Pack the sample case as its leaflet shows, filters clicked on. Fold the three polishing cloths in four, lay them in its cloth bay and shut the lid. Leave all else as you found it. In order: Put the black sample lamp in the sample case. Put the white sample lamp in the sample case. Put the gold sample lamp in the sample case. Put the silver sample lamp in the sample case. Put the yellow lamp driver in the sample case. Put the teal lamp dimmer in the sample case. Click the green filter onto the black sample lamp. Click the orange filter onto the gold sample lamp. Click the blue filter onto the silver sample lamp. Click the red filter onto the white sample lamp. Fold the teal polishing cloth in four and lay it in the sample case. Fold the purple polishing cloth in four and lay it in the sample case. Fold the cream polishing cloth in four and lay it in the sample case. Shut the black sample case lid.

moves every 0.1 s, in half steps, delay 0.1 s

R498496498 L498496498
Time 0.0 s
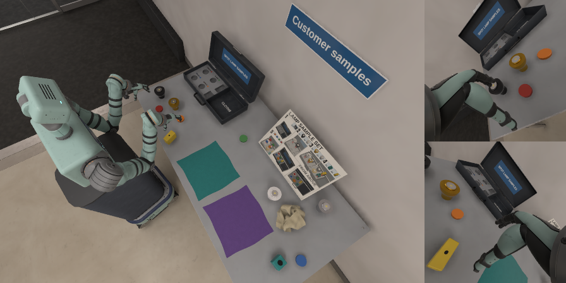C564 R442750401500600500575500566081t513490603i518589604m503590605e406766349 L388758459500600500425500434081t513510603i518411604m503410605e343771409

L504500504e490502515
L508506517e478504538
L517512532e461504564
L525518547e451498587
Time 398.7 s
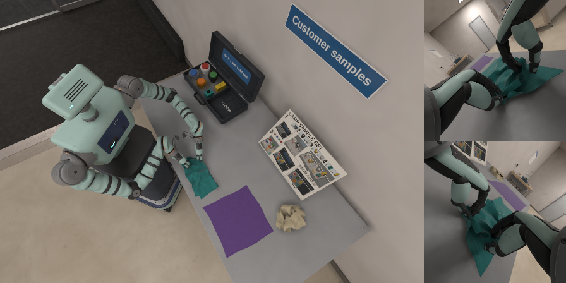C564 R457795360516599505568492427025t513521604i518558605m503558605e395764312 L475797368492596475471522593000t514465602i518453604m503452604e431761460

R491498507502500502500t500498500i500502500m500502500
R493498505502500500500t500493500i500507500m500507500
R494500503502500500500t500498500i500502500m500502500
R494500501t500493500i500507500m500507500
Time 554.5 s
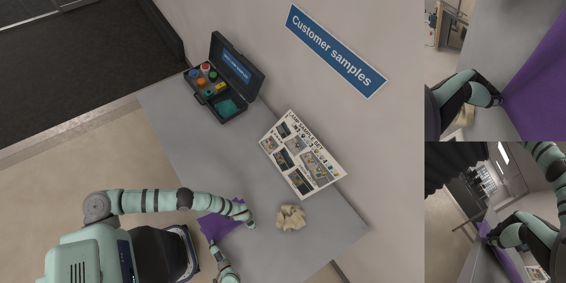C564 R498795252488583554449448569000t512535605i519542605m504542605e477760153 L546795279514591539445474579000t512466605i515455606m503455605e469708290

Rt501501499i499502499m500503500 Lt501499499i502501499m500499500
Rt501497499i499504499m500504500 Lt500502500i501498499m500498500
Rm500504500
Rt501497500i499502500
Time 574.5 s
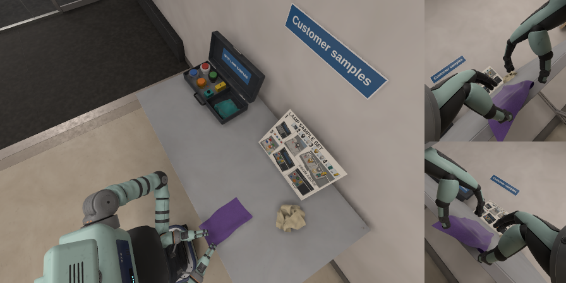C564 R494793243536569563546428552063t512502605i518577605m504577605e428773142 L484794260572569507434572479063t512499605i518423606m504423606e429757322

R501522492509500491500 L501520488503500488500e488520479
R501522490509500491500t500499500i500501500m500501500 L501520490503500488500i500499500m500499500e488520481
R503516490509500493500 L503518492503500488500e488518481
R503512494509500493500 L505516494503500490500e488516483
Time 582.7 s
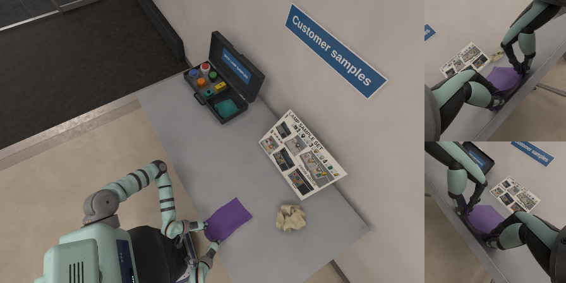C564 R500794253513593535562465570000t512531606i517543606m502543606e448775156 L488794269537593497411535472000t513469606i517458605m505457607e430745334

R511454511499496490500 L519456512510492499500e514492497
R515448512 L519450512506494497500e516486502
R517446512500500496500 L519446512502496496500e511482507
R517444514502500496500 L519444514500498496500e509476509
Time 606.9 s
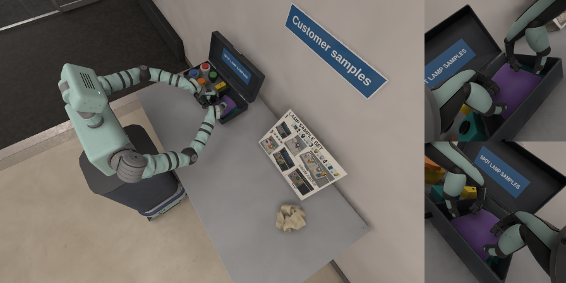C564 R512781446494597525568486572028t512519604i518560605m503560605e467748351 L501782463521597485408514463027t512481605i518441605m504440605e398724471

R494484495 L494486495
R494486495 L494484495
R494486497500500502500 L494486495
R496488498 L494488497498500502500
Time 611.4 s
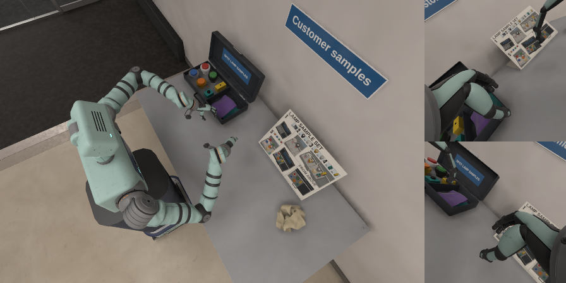C564 R523751360500596528572481566050t512508605i518570606m503570605e488755270 L498751404524596486406519473049t513492605i518430605m503430605e405708441

B491434484
B492438485
B493443487
B493449488
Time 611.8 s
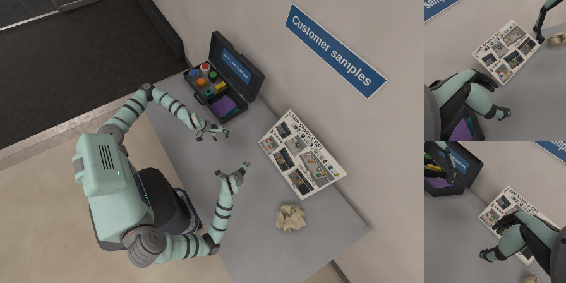C564 R536751327501596528575481563050t512508605i518570606m503570605e496755240 L513750372523596485405519477049t513492605i518430605m503430605e421708415

B494456489
B496464491
B497472493
B498481496
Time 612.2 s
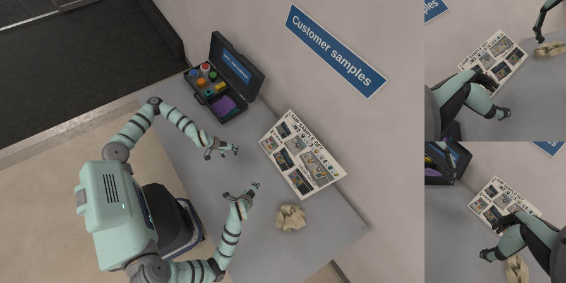C564 R543751305502596528577481560050t512508605i518570606m503570605e500755222 L522750351523596484404519480049t513492605i518430605m503430605e430708398

L495498506 B499491498
B501495498
B504489493
B509477488
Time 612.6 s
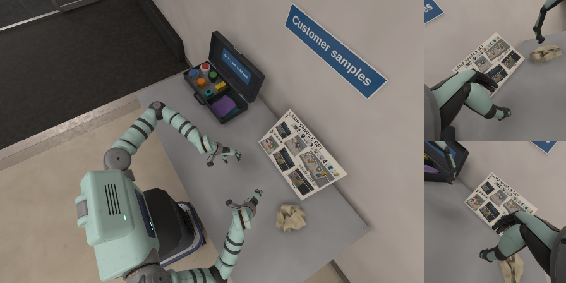C564 R545750301502596528578481560050t512508605i518570606m503570605e502755217 L524751347523596484404520481049t513492605i518430605m503430605e434708394

B513466482
B516457477
B518449473
B520444471
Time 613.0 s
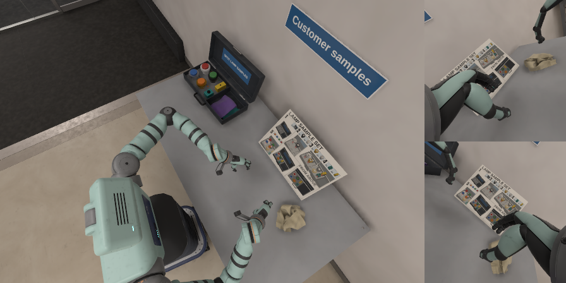C564 R559751280504596528581481555050t512508605i518570606m503570605e511755197 L541751327521596482403519487049t513492605i518430605m503430605e457708378

B521441469
B522439467
B521440468
B520443470
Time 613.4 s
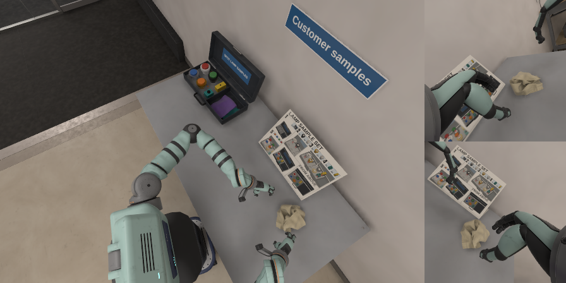C564 R578751246507596527586481547050t512508605i518570606m503570605e523755167 L564751295520596480402519496049t513492605i518430605m503430605e485708354

B519449472
B517456476
B513464481
B509474486
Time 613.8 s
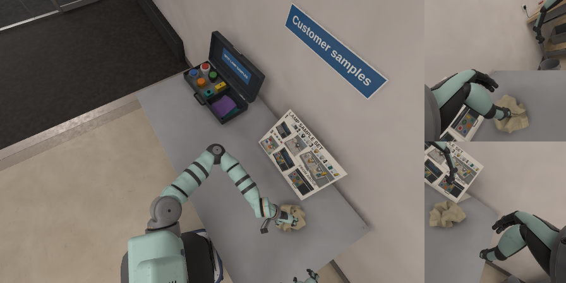C564 R592751215509596527590481540050t512508605i518570606m503570605e530755144 L582751264518596479402519504049t513492605i518430605m503430605e506708333

B505486492
hold
hold
hold
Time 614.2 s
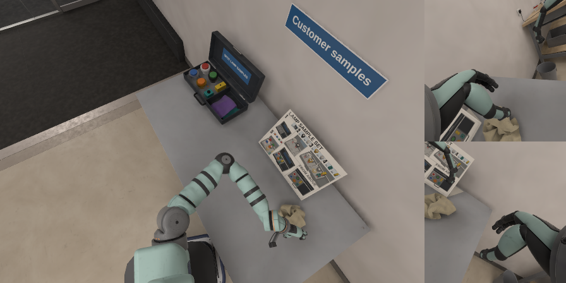C564 R594751208509596527591481538050t512508605i518570606m503570605e531755140 L586750258518596479402519506049t513492605i518430605m503430605e509708329

hold
hold
hold
hold
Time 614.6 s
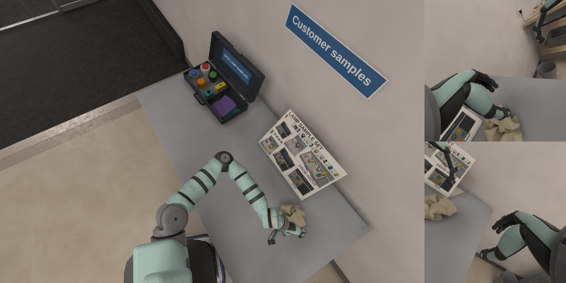C564 R594751209509596527591481538050t512508605i518570606m503570605e531755140 L586751258518596479402519506049t513492605i518430605m503430605e510708329

hold
hold
R493500509500496496500 L497498512500502496500
R490504519503492494500t500501500 L497500524501504492500t500499500i500501500
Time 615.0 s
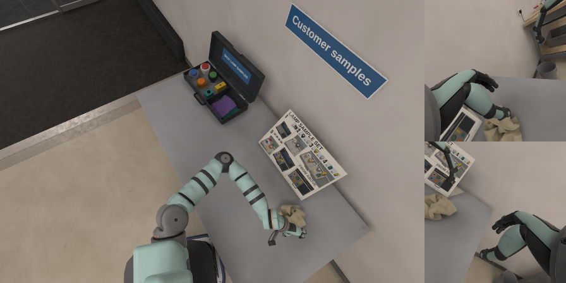C564 R594751209510596527590480538050t512508605i518570606m503570605e531755140 L586751259518596479402520506049t513492605i518430605m503430605e509708329

R486510533505488490500t500505500i500497500m500498500 L498502540499508488500t500494500i500504500m500502500
R483514542505486486500t500502500i500498500 L499506550498512484500t500498500i500502500
R481518548506482485500t500504500i500498500 L498508556498512480500t500496500i500502500
R478520552506480483500t501508499i500495499m500496499 L500510554498512478500t500492499i500505500m500504500
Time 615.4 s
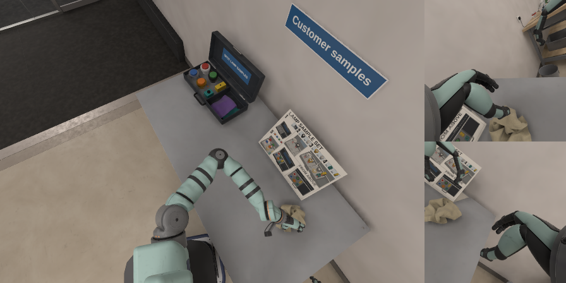C564 R591754217515594531584472546045t513511605i518568606m503569605e528759142 L586752268526594477405530513044t513488605i518432605m503431605e500710336

R481524550508480483500t500502500i500499500m500499500 L501514550498512478500t500499500i500502500m500501500
R483526548508480485500t500506499i500495499m500497499 L503516545500512478500t500494499i500505499m500503499
R485528545508482485500t500498500i500500501m500499500 L506518541500512480500t500503500i500499500m500501500
R485528545508482485500t500499500i500498500m500498500 L506518537498512480500t500501500i500501500m500503500
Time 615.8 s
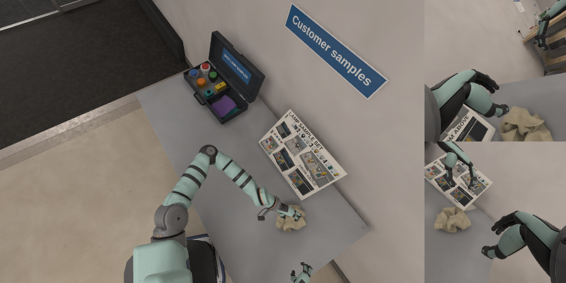C564 R588760228521590538572460556037t513516604i518565605m503566605e524762144 L587755279539588473413545521036t513484604i518436605m504434605e491714340

R485528545508480483500m500498500 L505518533498512478500
R487530545508480483500t500500501i500498500 L505520531498514478500t500499500i500502500
R489532543508480485500t500502500i500498500m500499500 L505522527500514480500t500497500
R490534541508480485500t500508499i500495499m500499500 L508522521500512480500t500492499i500504500m500502500
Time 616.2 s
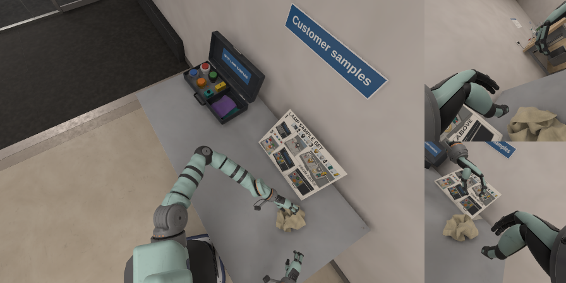C564 R586767239526585546558448563037t513515605i518563605m503564605e522763146 L589760287550581468424558529036t513485604i518437605m504436605e487721340

R490534541508480485500t500501500i500499500m500500501 L508524517498512478500t500499500i500501500m500501500
R492534541508480485500t500505499i500497499m500498500 L508524515498512478500t500495500i500504500m500503500
R492534539508482485500t500499500i500500501 L508524515498512480500t500502500i500501500m500502500
R492536539508482485500t500502500i500499500m500499500 L509524511498512482500t500497500i500502500m500501500
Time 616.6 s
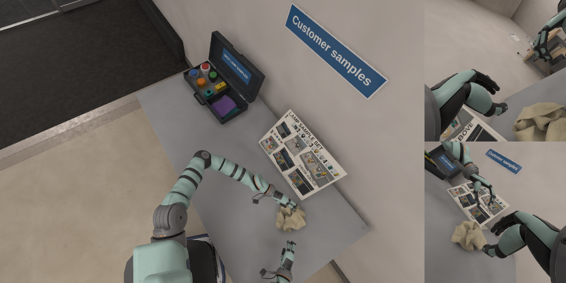C564 R584775249528579554541439568030t513519604i518560605m503563605e525761147 L591766291558572462437570535029t513480604i518440605m504438605e486730337

R494538540509482489500t500507499i500495500m500498500 L510528505496512483500t500502500i500499500m500501500
R496540538511482495500t500499500i500499500m500499500 L514530499493510487500
R499538530510486497500i500501500m500498500 L515530494493510491500
R502532520508488497500t500495501i500503500 L513526491495508493500
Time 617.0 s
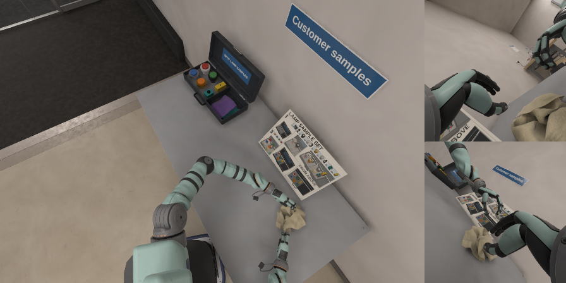C564 R583784259526573563527432568025t513522604i518558605m503562605e537751151 L595773292562563454449577537029t513481604i518440605m504439605e491736331

R500522516506490499500 L509518493497506494500
R497512510504494498500 L503508494498504496500
R496502504 L499502494
L498498496
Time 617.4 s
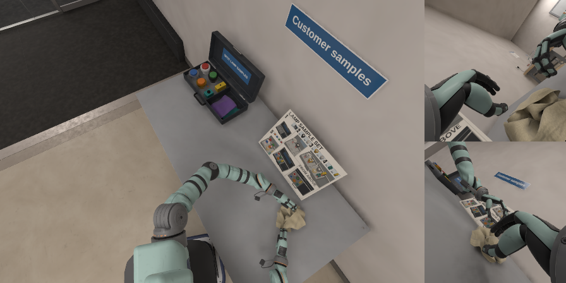C564 R584789262524570568522428566030t513518605i518560605m503561605e542745156 L597777291562560450453580537030t513482604i518439605m504440605e494739328

hold
hold
hold
hold
hold
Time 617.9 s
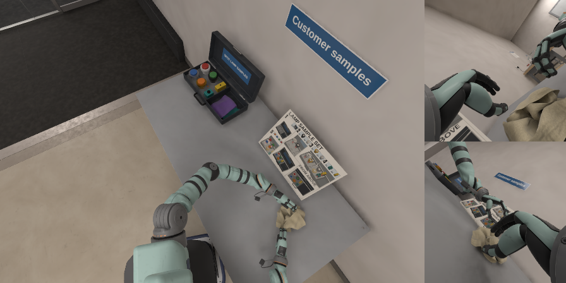C564 R583789262524570567522429566030t513518605i518560605m503561605e542745156 L597777291563560450453580537030t513482604i518439605m504440605e494739328

R496496496 L498494496
hold
L500496496
hold
hold
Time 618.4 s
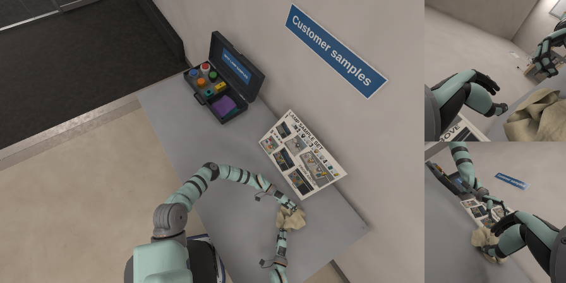C564 R583789262524570567522429566030t513518605i518560605m503561605e542745156 L597777290562560450453580537030t513482604i518439605m504440605e495739328

R500498500502498500500 L498498498
R500500500 L498502496
R502504502500498500500 L501506494
R502506502500498500500 L503508494
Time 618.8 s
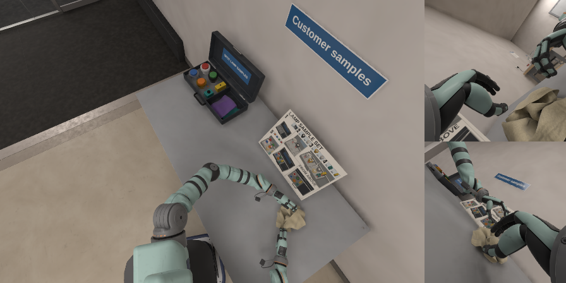C564 R584790262523570568522428566030t513518605i518560605m503561605e543744158 L597778290562560450453580537030t513482604i518439605m504440605e495740327

R504506502502496500500 L503508492
R504506502502496500500 L503510490
R504506502502496500500 L503510492
R504504502 L503508492
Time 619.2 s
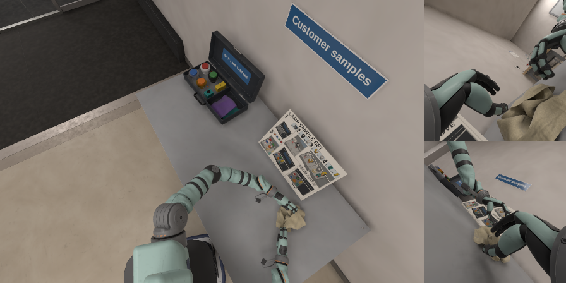C564 R585792264520569570520427566030t513518605i518560605m503561605e543742162 L598781289563560450453580537030t513482604i518439605m504440605e497741325

R504504502500498500500 L505508490
R504502502500496498500 L505508488
R502500504 L505508490
R500500504 L505508490
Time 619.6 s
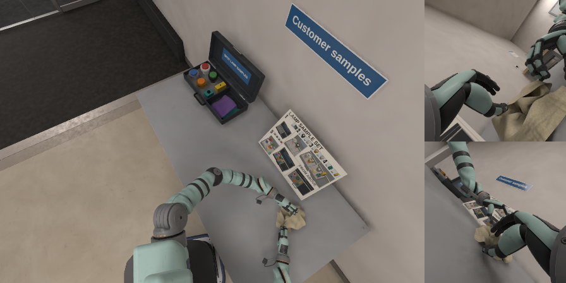C564 R586793265519568571518427566030t513518605i518560605m503561605e543741166 L600784287562560450453580537030t513482604i518439605m504440605e499743322

R500500504 L505508490
R500500504502500500500 L507506491
R500498504 L509506489
R499498506 L509504489
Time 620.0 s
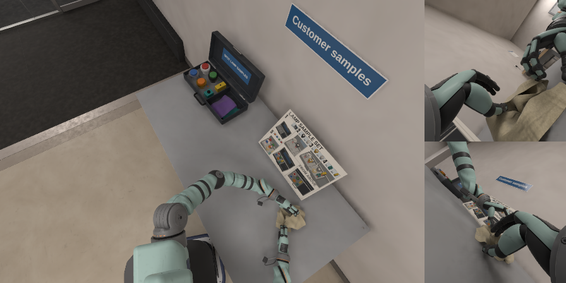C564 R587794266519568571518426565030t513518605i518560605m503561605e543741169 L602786285562560450453580537030t513482604i518439605m504440605e502744318

R499498508 L509502489
R501498510 L509500491
R501496512 L507500489
R501496514 L507500491
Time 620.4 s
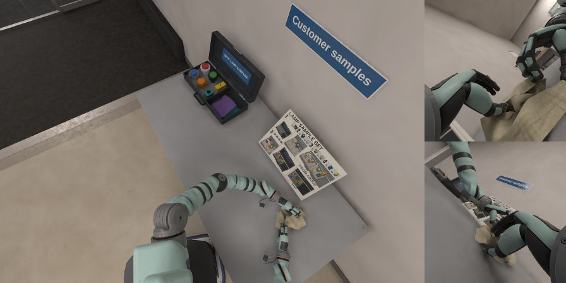C564 R587794269519568571518426565029t513519604i518560605m503561605e542741173 L604787283562560450453580537030t513482604i518439605m504440605e504745315

R501496512 L509498491
R501496510t499498500 L507496491
R499496506 L503496492
R498496504 L501496494
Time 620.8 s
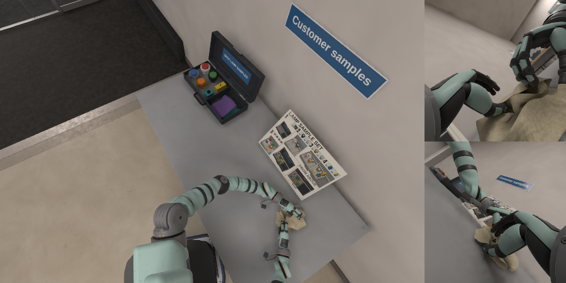C564 R588794271519568571518426565030t512518604i518560605m503561605e541741177 L606788282562560450453580537030t513482604i518439605m504440605e506745313

L500496496
R498498500
hold
hold
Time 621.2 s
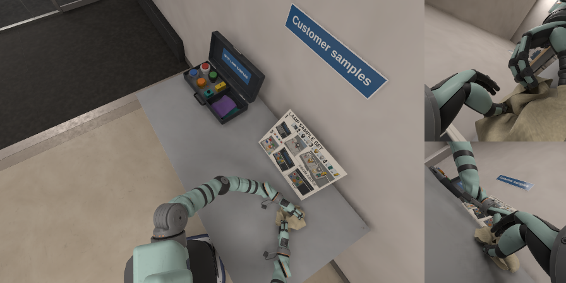C564 R588794272519568571518426565029t512519604i518560605m503561605e540741178 L606788282563560450453580537030t513482604i518439605m504440605e507745313

R496496496 L498494496
R495494491 L501492494
R494492485500500500500t500498501 L503490494
R494490479 L503486492
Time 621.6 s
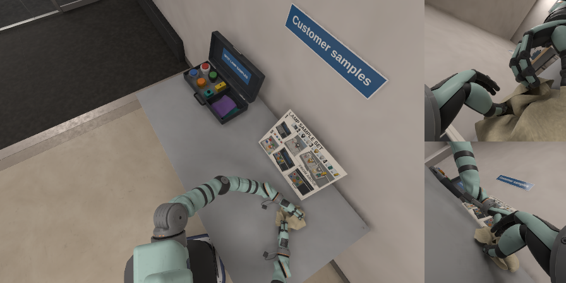C564 R588794271519568571518427566031t512517604i518560605m503561605e541741175 L607787281562560450453580537030t513482604i518439605m504440605e507744313

R492488477t501500500 L501484492
R490486477 L501484494
R492486479 L503488494
R492488479t500501500 L502490496
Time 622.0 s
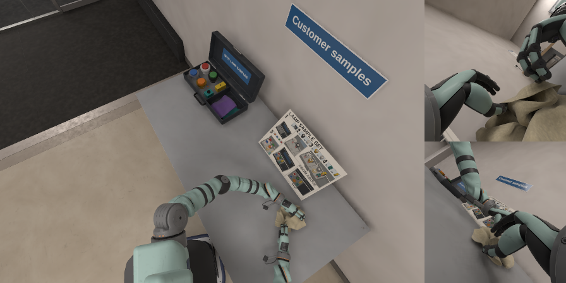C564 R586792266519568571518427566031t513517605i518560605m503561605e544740167 L608785280563560450453580537030t513482604i518439605m504440605e507743313

R492488479 L503492494
R494488479 L503494494
R492486479 L503494494
R492486479 L503494492
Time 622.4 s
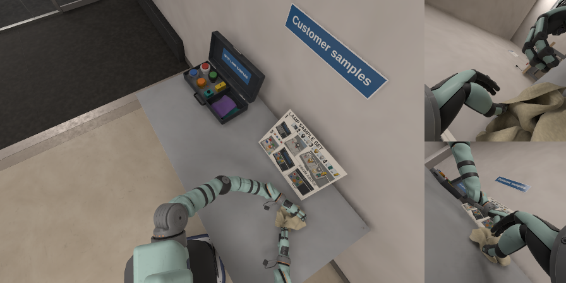C564 R585790262519568571518427566030t513518605i518560605m503561605e545740160 L609784280562560450453580537030t513482604i518439605m504440605e508743312

R494486481 L503494492
R494488485 L501494494
R495492487 L500496496
R497494492
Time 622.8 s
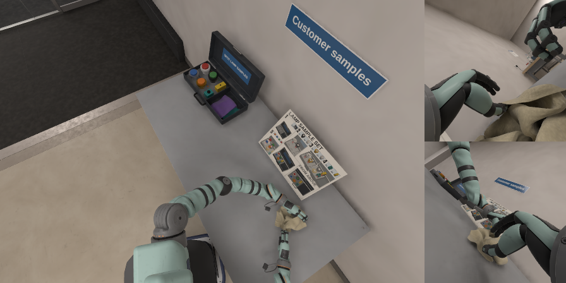C564 R585788259519568571518427566030t513518605i518560605m503561605e545740156 L610784279562560450453580537030t513482604i518439605m504440605e509743311

hold
R496496498
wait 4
Lt500499500i500501500m500501500
L496498500t500496500i500502500
Lt500499500m500502500
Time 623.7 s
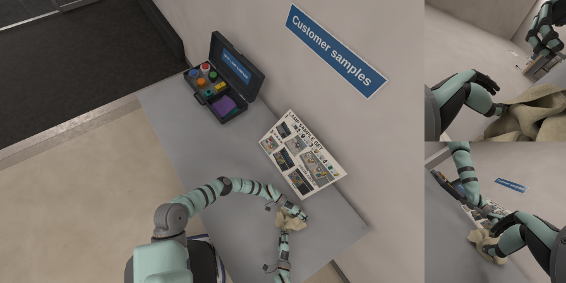C564 R585788258519568571518427565030t513518605i518560605m503561605e545740155 L610784279562560450453580537029t513481604i518440605m504440605e509743311

L494500499t500498500m500501500
Lt501493498i500505499m500503499
L496498500t500496500i500504500m500504500
L496500500i500504500
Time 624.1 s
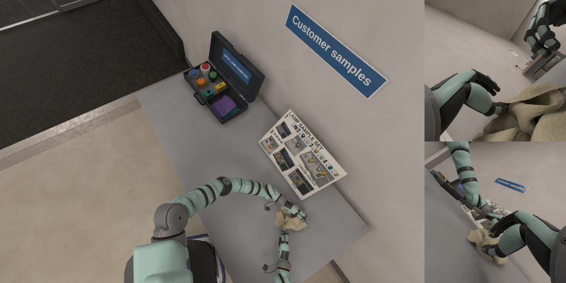C564 R584788258519568571518427565030t513518605i518560605m503561605e545740155 L610785279563560450453580537021t513477603i518443605m504442605e509743311

L496500500i500503501m500504501
L494500499t500498500i500503500m500503500
L494500499t500499500i500501500m500501500
L494500501t500492498i500505498m500502499
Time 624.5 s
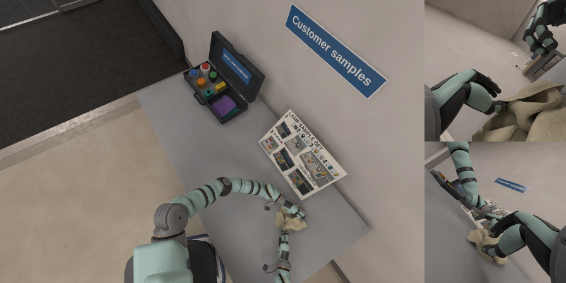C564 R585788258519568571518427565030t513518605i518560605m503561605e545740155 L609785279562560450453580537016t513475604i518447605m504447605e509744311

L494502501t500497500i500505500m500505500
Li500503501
L496500500t500500501i500502501
Lt500498501i500505500m500505500
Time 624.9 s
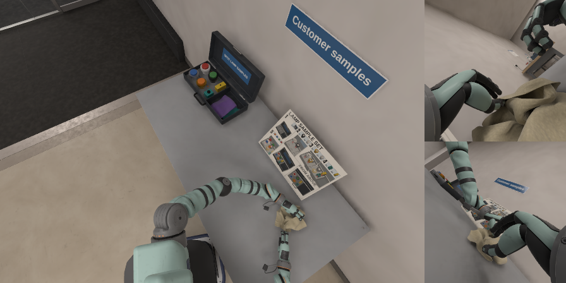C564 R584788258519568571518427565030t513518605i518560605m503561605e545740155 L609786280563560450453580537008t513472604i518451606m504451605e509744311

L496496498i500506500m500505500
Lt500496500i500506500m500505500
Lt500495500i500506499m500505500
Lt500495500i500506498m500505500
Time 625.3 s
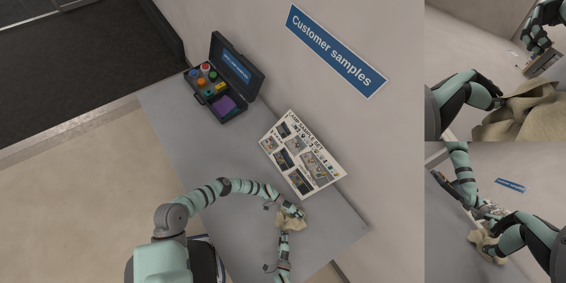C564 R584788258519568571518427565030t513518605i518560605m503561605e545740155 L609787280562560450453580537000t513469604i518456606m504456605e509744311

Lt500495500m500505500
Lt500494500i500504499m500503500
Lt501489496i499507497m500503498
Lt502481493i498512495m500506496
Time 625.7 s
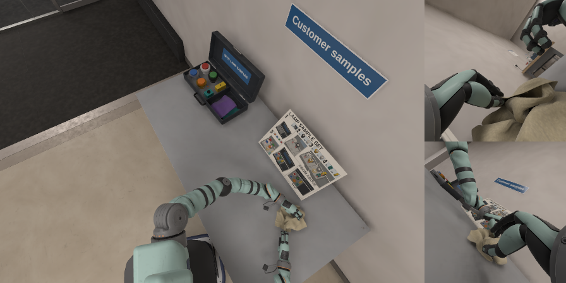C564 R585788258519568571518427565030t513518605i518560605m503561605e545740155 L609787280562560450453580537000t512469606i518458606m504459606e509744311

Lt503476490i497516493m501508495
hold
L496494498
hold
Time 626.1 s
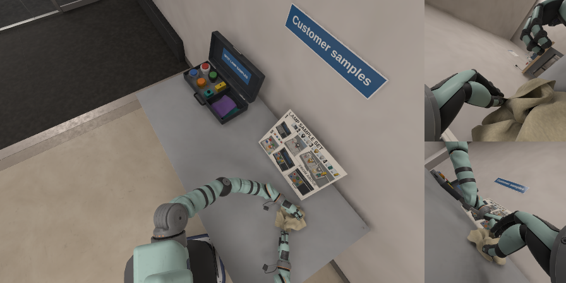C564 R584788258519568571518427565030t513518605i518560605m503561605e545740155 L609787280562560450453580537000t512468606i519460605m506460605e508744311

L496496498
hold
hold
R495492493496498500500 L496490500
R491486487494496497500 L496482500502500502500
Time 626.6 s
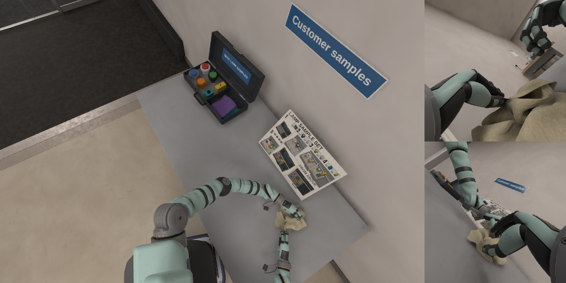C564 R584788258519569570518427566030t513518605i518560605m503561605e545739154 L608786280562560450453580537000t512468606i519460605m506460606e508744312

R486482478490494495500 L496472498506502505500
R483476472486492495500 L496466498507502507500
R483474472485490492500 L494460497507502509500
R483474472485490492500 L492458497505502509500
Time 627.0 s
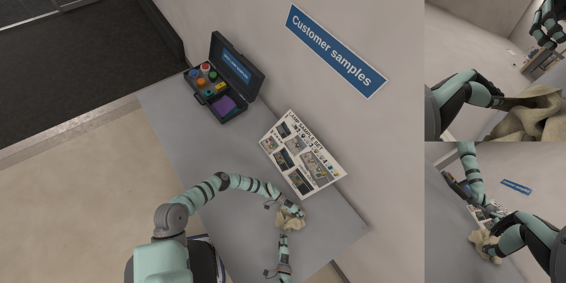C564 R581784253518574565510433574030t513518605i518560605m503561605e548733147 L608780280559565452450576541000t512468606i519460605m506460606e506739318

R480476476485490492500 L494456499505502509500
R480476482485490490500t500499500i500501500m500501500 L494454499507502507500
R482476484487492489500 L492454499507502507500
R481478486489494487500t500498500i500502500m500502500 L490450501505502507500
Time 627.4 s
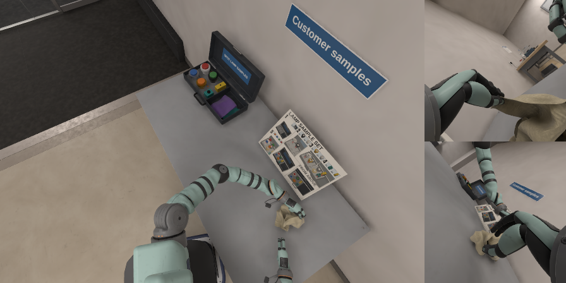C564 R578779248520580557501442581031t513518605i518561605m503561605e550727141 L607771280554571455446571546000t512468606i519460605m507460606e505730325

R481478488490494485500m500501500 L488448499504502504500
R481478488490494483500m500501500 L486448499504500504500
R481480488490496483500t500499500i500501500m500501500 L486446501505500507500
R481480488490496485500t500498500i500501500 L486446501505502507500
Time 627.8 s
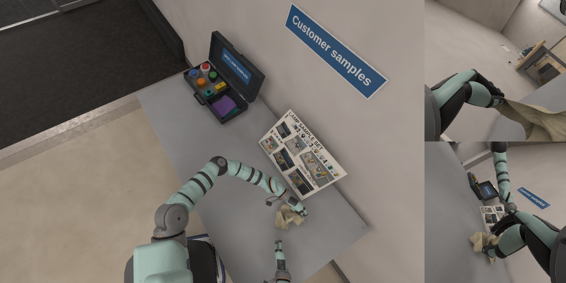C564 R575775246528581551491449585034t513516605i518563605m503562605e549727136 L604760281551575457443567548000t512468606i519460605m507460606e504720331

R483480490490494485500m500501500 L486446501504502504500
R483482490490494485500i500501500m500502500 L484446500504502504500
R483482492490494485500i500501500 L484446502505502507500
R485482492490494485500t500499500i500502500e499500494 L484446500505502507500
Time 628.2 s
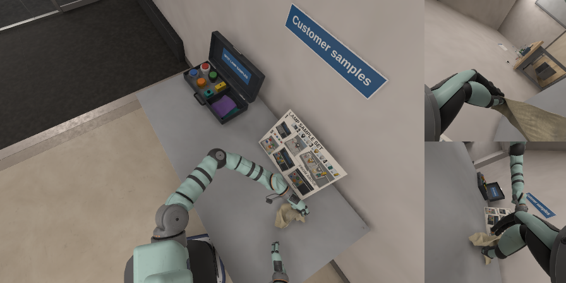C564 R571772244536581546481458589037t513515605i518564605m503564605e549725134 L601749281548578459441563551000t512468606i519460605m507460606e502708335

R485482492490496483500e498500496 L484446500506502505500
R485484494492496483500t500498500m500501500e500494496 L484446500506502505500
R486484495492494485500i500501500e502490500 L484448500503502506500
R488486495490494485500t500498500i500501500m500502500e504492500 L486450499503502506500
